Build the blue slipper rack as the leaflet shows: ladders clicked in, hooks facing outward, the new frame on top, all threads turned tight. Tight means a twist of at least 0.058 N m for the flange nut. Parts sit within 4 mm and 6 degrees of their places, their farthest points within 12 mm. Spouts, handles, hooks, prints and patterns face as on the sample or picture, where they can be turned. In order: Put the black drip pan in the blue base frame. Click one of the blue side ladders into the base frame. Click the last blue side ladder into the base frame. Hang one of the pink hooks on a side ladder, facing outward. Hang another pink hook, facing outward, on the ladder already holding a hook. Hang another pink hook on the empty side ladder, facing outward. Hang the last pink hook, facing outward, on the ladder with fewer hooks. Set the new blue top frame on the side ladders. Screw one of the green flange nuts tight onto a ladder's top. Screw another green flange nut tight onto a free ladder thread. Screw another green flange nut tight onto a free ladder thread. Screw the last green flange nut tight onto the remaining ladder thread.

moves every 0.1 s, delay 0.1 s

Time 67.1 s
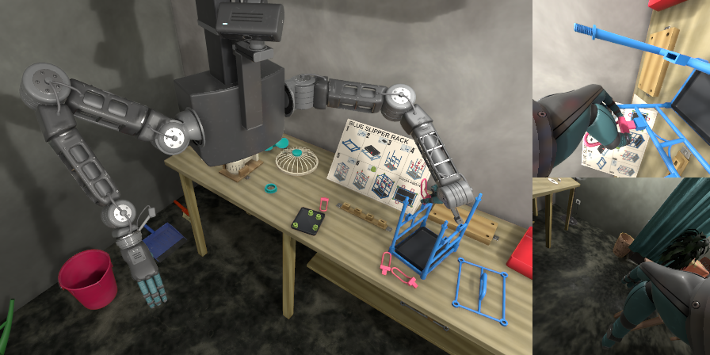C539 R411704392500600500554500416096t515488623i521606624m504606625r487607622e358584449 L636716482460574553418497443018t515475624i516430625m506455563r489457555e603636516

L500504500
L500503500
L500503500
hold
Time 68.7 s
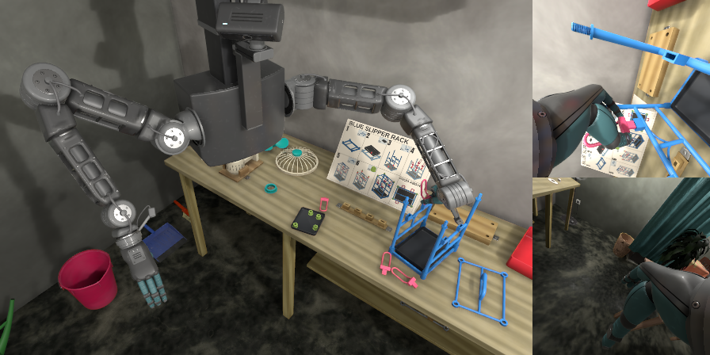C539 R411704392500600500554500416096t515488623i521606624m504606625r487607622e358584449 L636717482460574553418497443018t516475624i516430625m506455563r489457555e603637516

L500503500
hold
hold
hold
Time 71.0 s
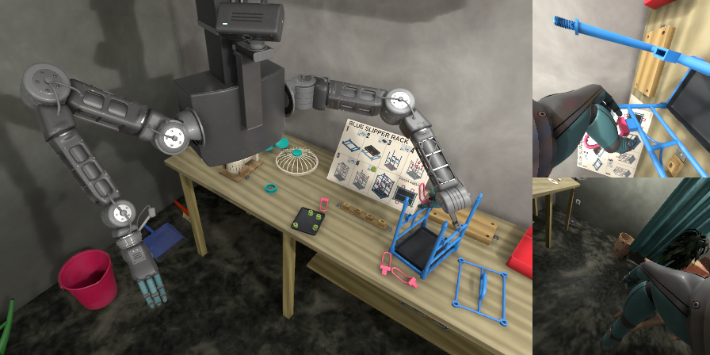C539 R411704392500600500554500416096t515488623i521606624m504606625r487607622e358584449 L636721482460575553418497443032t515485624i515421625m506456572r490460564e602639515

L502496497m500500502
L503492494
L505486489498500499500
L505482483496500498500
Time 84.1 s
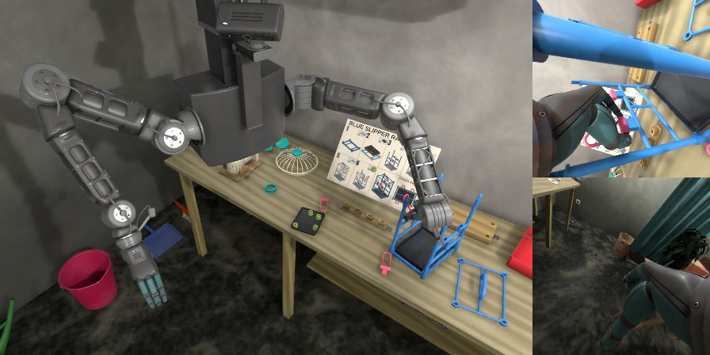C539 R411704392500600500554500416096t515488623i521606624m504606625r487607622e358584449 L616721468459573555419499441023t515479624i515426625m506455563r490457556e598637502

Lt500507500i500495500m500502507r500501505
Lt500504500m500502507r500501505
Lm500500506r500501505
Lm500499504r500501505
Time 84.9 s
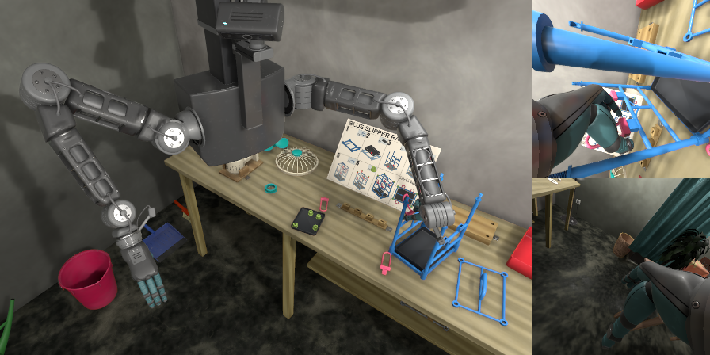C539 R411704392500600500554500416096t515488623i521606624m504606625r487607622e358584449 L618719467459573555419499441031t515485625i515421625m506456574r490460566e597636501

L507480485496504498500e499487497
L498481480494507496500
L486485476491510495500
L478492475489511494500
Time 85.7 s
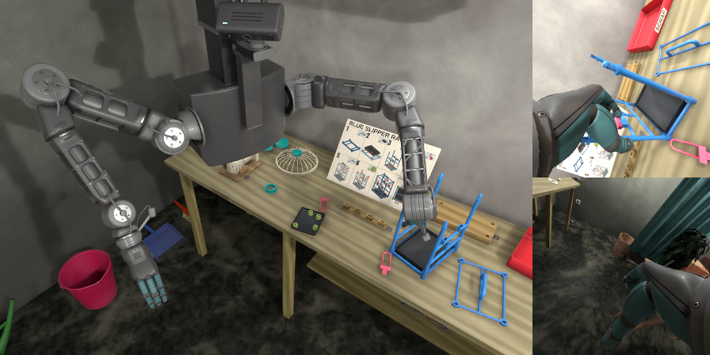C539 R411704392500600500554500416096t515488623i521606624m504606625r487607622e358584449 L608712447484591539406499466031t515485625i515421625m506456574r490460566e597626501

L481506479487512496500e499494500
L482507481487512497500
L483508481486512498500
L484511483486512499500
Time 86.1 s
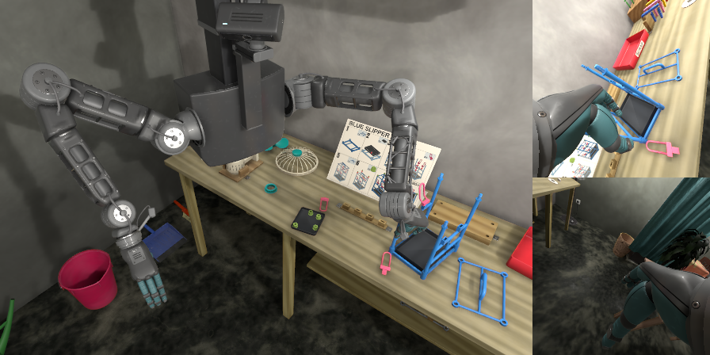C539 R411704392500600500554500416096t515488623i521606624m504606625r487607622e358584449 L601715437496597522401499484031t515485625i515421625m506456574r490460566e597625501

L484514485486512499500
L485519489486512500500
L488523495486512500500e509518515
L492526503486512501500e512523523
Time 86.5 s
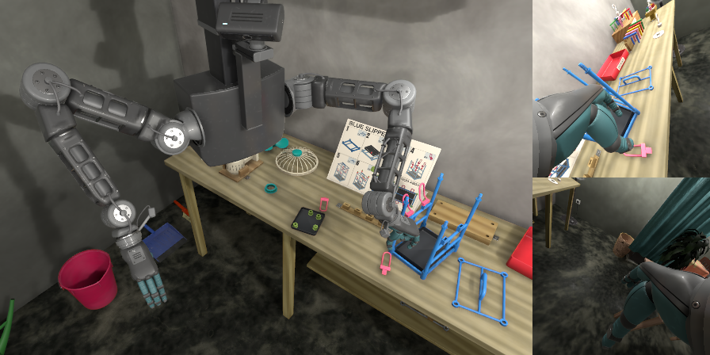C539 R411704392500600500554500416096t515488623i521606624m504606625r487607622e358584449 L595723431500600502400500503031t515485625i515421625m506456574r490460566e599629505

Re500500501 L495528508486512502500e513525530
L499530512486512502500e512525534
L501530515486512503500e511524539
L503531517487512503500e508524539
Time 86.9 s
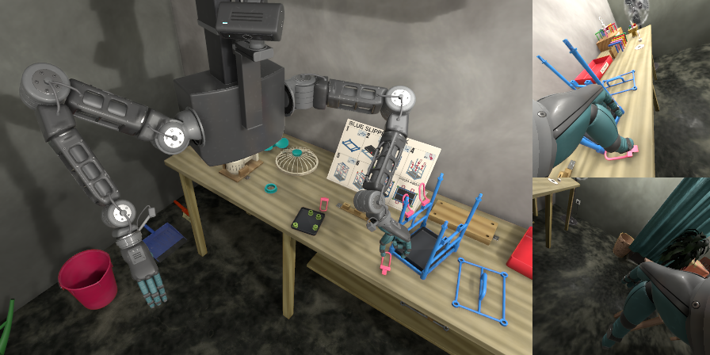C539 R411704392500600500554500416096t515488623i521606624m504606625r487607622e358584449 L594736435496598482402499521031t515485625i515421625m506456574r490460566e603640519

L504532518487512503500e506521539
L504530516489510504500e502522534
L504528513491508503500e500520527
L504521507494505502500
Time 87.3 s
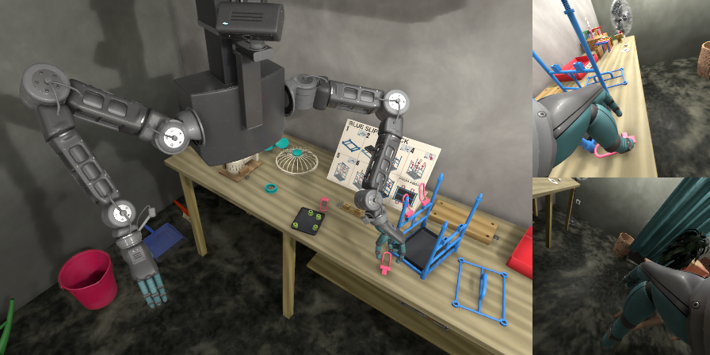C539 R411704392500600500554500416096t515488623i521606624m504606625r487607622e358584449 L595748441488594467406500535031t515485625i515421625m506456574r490460566e604649533

L502514503497503501500
L501507500
L500504500499500500500
hold
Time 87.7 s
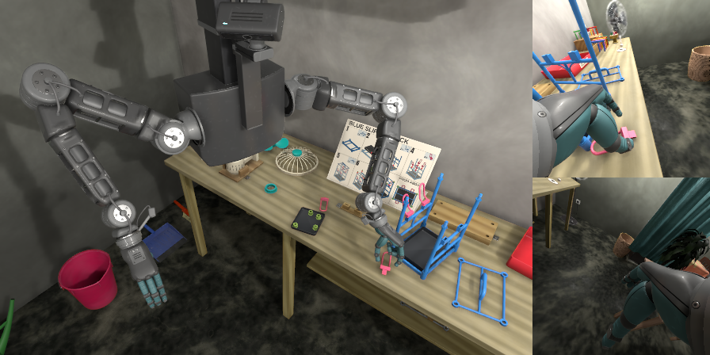C539 R411704392500600500554500416096t515488623i521606624m504606625r487607622e358584449 L595753442486592465407500538031t515485625i515421625m506456574r490460566e604651534

hold
hold
L500501500
hold
hold
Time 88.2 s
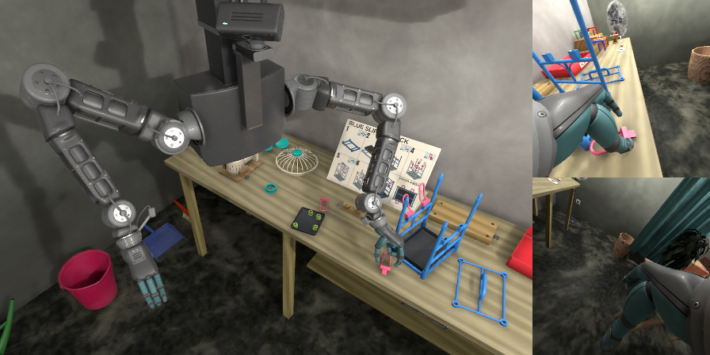C539 R411704392500600500554500416096t515488623i521606624m504606625r487607622e358584449 L595753442486592464407500538031t515485625i515421625m506456574r490460566e603652534

hold
L500503501t500497500i500503500
L500507501500500501500t500491499i501509499m500500498r500500498
L501512501t500496500i501504500m499500500r500501500
L501516500t500501500i500499500m500500501r500500501
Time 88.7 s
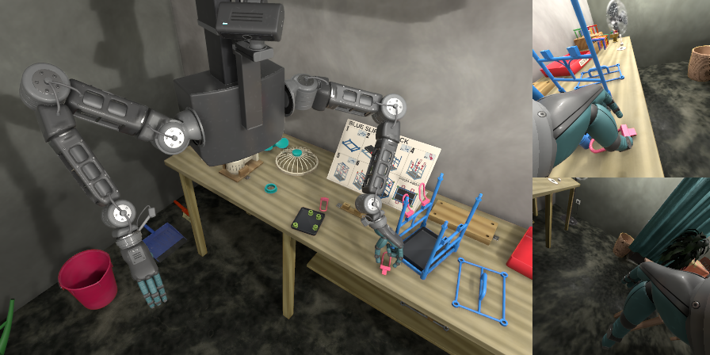C539 R411704392500600500554500416096t515488623i521606624m504606625r487607622e358584449 L595756442485592464407500538022t515479624i516428625m506456573r490460565e603653534

L500516500
L499513501
L500509501
L500506500e498507502
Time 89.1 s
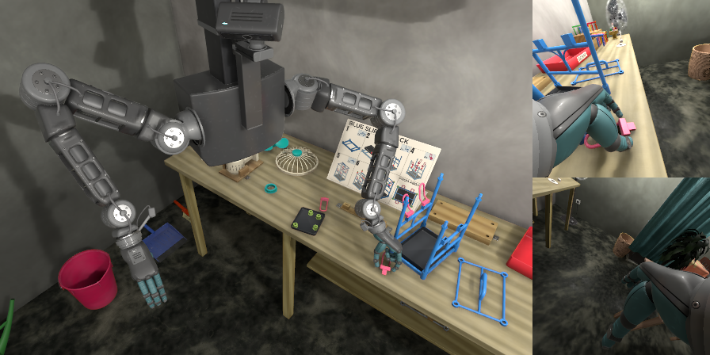C539 R411704392500600500554500416096t515488623i521606624m504606625r487607622e358584449 L595762442485592464407500538027t515482624i515424625m506456574r490460566e602657532

Le498507503
hold
hold
hold
Lt500495500i500504500
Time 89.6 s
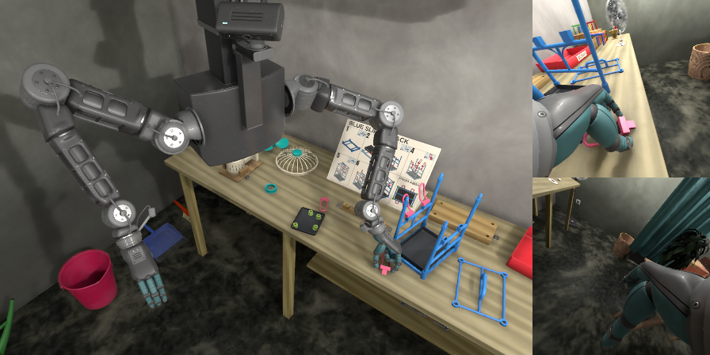C539 R411704392500600500554500416096t515488623i521606624m504606625r487607622e358584449 L595762442485592464407500537027t515482624i515424625m506456574r490460566e602658533

hold
Lt500495500i500504500
Lt500496500i500504500
Lt500496500i500504500
Lt500498500i500502500
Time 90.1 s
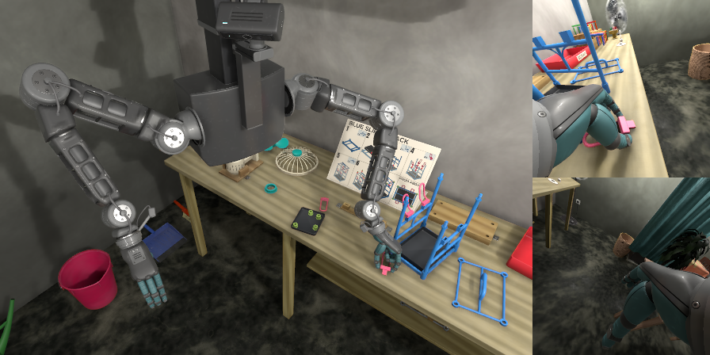C539 R411704392500600500554500416096t515488623i521606624m504606625r487607622e358584449 L595762442485592464407500537020t515477625i515429625m506456574r490460566e602658533

Lt500492498i501508498m500500498r500500498
Lt501485496i502515496m500500497r500500497
Lt501483496i502516496m500500497r500500497
Lt501483496i502516496m500500497r500500497
Lm500500497r500500497
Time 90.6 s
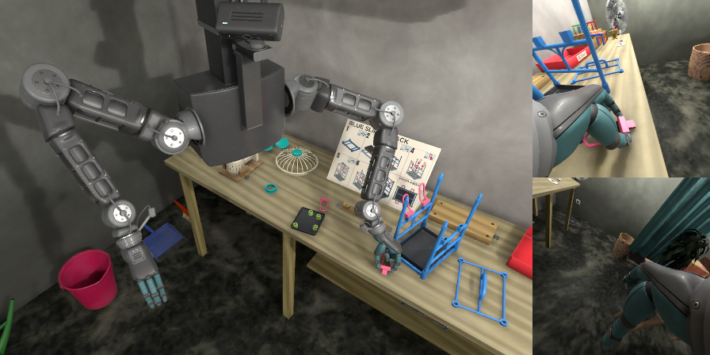C539 R411704392500600500554500416096t515488623i521606624m504606625r487607622e358584449 L595762442485592464407500537018t515476624i516430625m507456571r490460563e602658533

Lm500500497r500500497
Lm500500497r500500497
L500497500
L500492500m500500497r500499497
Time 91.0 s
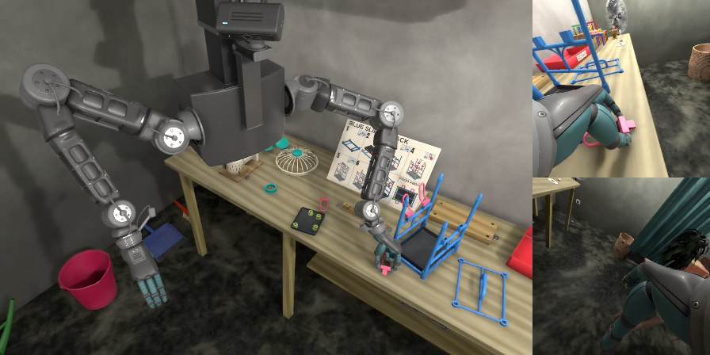C539 R411704392500600500554500416096t515488623i521606624m504606625r487607622e358584449 L595762442485592464407500538018t515475624i516430625m507456567r490459559e602658533

L500484497501501500500
L499475493503505499500t502483496m500500497r500499498
L499467486504509498500e506477499
L498462480506512497500m500499498r500499499
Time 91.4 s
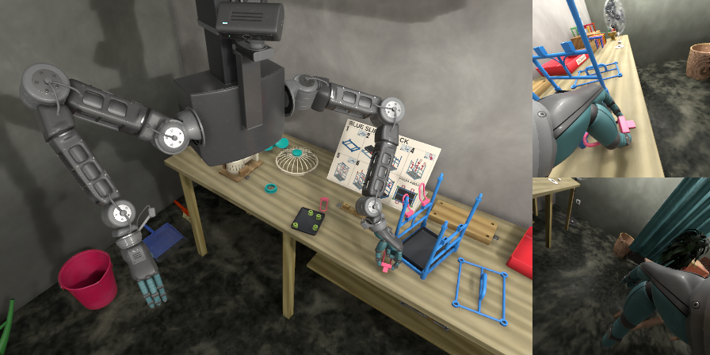C539 R411704392500600500554500416096t515488623i521606624m504606625r487607622e358584449 L595754440484593468409499542018t515475624i516430625m507456564r490458557e603652534

L498460476507514496500
L498461474507516495500
L498463475507516495500e501475484
L499464476506516495500e500473483
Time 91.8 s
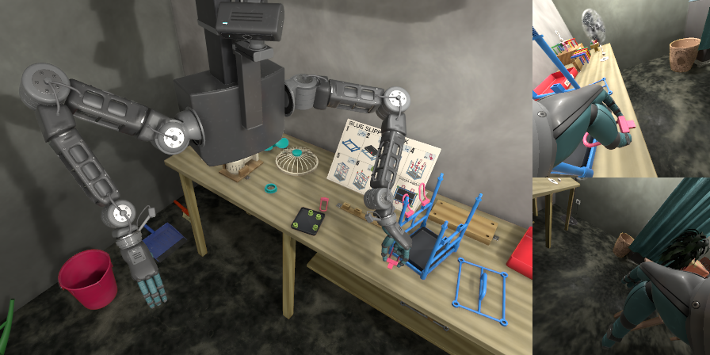C539 R411704392500600500554500416096t515488623i521606624m504606625r487607622e358584449 L594737430485597480421500561018t515475624i516430625m507455563r490457556e605641529

L500464476506517494500
L501466478506517493500
L501467478506516493500
L502468479505516493500
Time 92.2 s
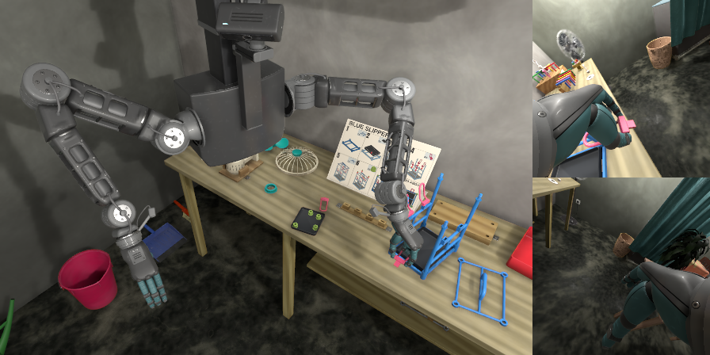C539 R411704392500600500554500416096t515488623i521606624m504606625r487607622e358584449 L595722421490599493438500578018t515475624i516430625m507455563r490457556e604631522

L504468480504517492500e497486491
L506469482504517492500e497488492
L507470483504517492500
L510470484503517492500
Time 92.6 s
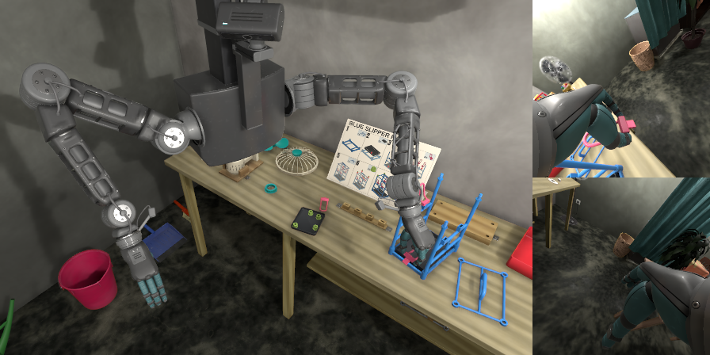C539 R411704392500600500554500416096t515488623i521606624m504606625r487607622e358584449 L597708413501600501459499591018t515475624i516430625m507455563r490457556e603624518

L514471487502517491500
L519474492502517491500
L524479497501517491500
L528483502501516491500
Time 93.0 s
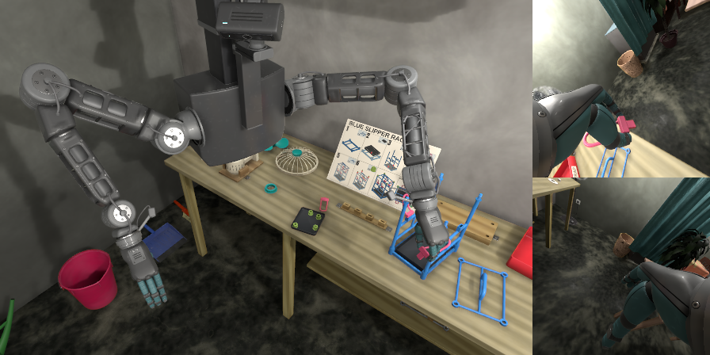C539 R411704392500600500554500416096t515488623i521606624m504606625r487607622e358584449 L605696409514599503484500599018t515475624i516430625m507455563r490457556e602620518

L530489508500516491500
L531494512500517491500e504500517
L531499516500517491500
L531501517499517491500
